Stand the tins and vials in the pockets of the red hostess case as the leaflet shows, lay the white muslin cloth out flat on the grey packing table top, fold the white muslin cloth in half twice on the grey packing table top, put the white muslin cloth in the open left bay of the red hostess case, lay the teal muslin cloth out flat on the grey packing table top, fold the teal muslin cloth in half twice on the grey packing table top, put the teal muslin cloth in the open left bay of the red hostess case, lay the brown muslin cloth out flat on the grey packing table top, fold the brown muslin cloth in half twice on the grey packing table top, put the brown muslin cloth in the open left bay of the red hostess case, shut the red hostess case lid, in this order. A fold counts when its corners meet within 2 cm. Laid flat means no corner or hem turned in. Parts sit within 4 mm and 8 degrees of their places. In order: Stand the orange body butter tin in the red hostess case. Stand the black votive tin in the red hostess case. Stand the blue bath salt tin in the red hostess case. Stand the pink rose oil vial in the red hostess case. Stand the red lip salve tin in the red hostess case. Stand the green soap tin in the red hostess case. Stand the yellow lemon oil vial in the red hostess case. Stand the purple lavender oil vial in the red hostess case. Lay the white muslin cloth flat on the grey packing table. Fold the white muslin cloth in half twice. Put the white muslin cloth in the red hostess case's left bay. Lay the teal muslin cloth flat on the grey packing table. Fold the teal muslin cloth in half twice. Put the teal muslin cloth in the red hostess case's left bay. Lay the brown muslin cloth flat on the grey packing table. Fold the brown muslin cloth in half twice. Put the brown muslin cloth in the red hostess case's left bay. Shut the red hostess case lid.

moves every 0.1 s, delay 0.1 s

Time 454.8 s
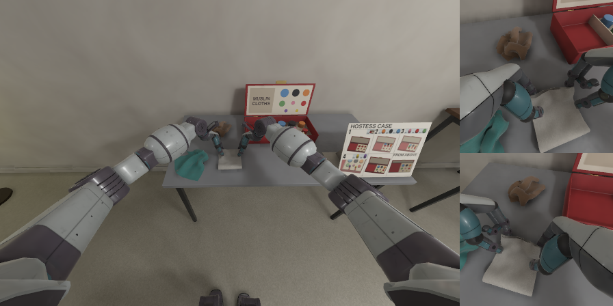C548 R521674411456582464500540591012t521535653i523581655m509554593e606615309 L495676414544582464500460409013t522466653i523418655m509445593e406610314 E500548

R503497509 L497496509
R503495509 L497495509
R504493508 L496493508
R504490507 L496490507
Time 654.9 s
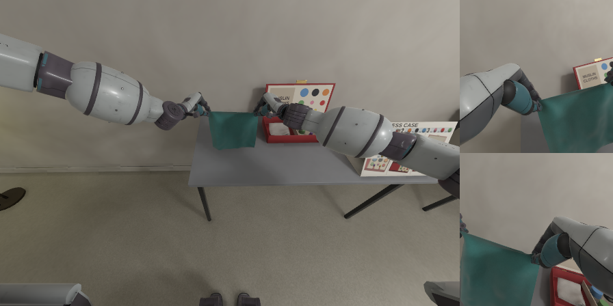C548 R540611421458579545500450587000t521547654i525565655m509556578e650572298 L478610422542578546500550414000t520453655i527436655m509444578e385510320 E500548

hold
hold
hold
hold
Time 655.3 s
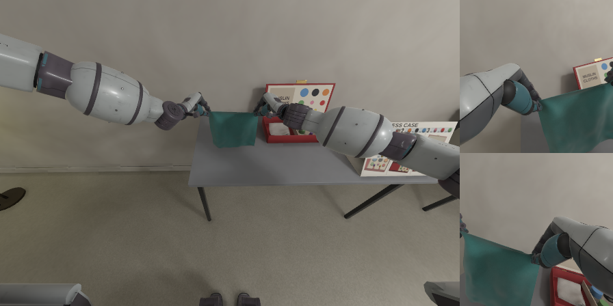C548 R540611421458579545500450587000t521547654i525565655m509556578e650572298 L478610422542579546500550414000t520453655i527436655m509444578e385510320 E500548

hold
hold
hold
hold
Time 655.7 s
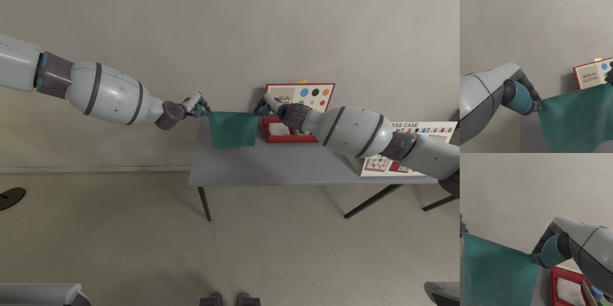C548 R540611421458579545500450587000t521547654i525565655m509556578e650572298 L478610422542578546500550414000t520453655i527436655m509444578e385510320 E500548

hold
hold
hold
hold
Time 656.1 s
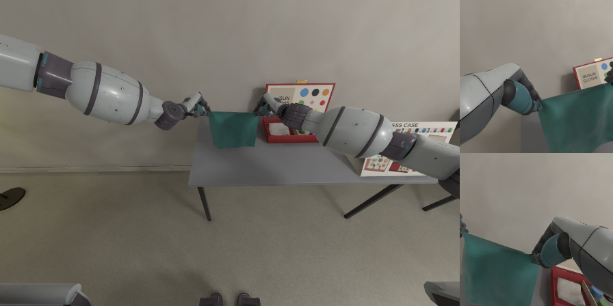C548 R540611421458579545500450587000t521547654i525565655m509556578e650572298 L478610422542579546500550414000t520453655i527436655m509444578e385510320 E500548

hold
hold
hold
hold
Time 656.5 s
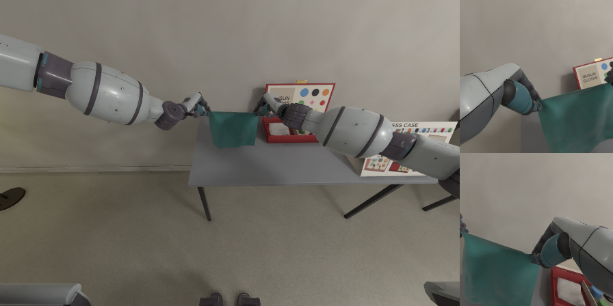C548 R540611421458579545500450587000t521547654i525565655m509556578e650572298 L478610422542579546500550414000t520453655i527436655m509444578e385510320 E500548

hold
hold
hold
hold
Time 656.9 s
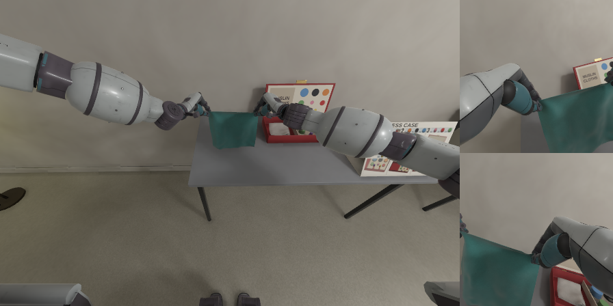C548 R540611421458579545500450587000t521547654i525565655m509556578e650572298 L478610422542579546500550414000t520453655i527436655m509444578e385510320 E500548

hold
hold
hold
hold
